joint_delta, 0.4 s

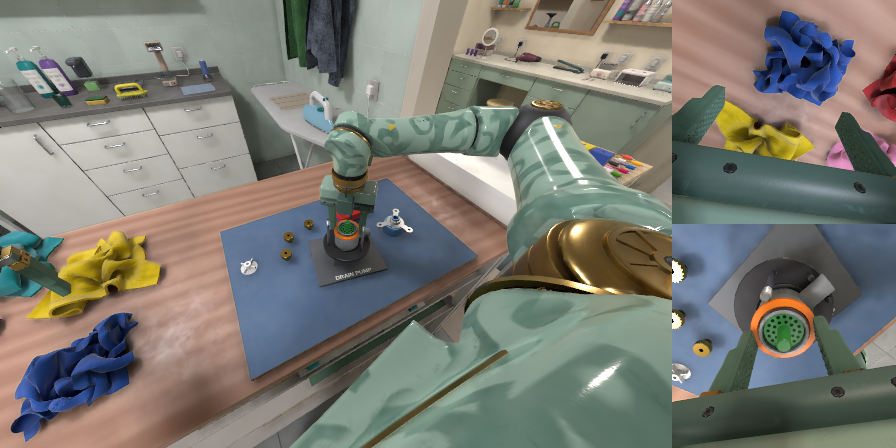R joints 98 69 -94 123 -125 105 74, 397 -306 132, 0 0 -100, -80 -60 0, 56. L joints 108 41 -95 91 135 -112 87, 525 222 207, 0 0 -100, 0 100 0, 110. Torso joints 328. Base. Head -40 46. Camera 132 -51 515, 54 -44 -72, -64 -77 0

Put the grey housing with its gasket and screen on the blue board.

R498502500500500497500480 L500499500499500500500500 B500500500
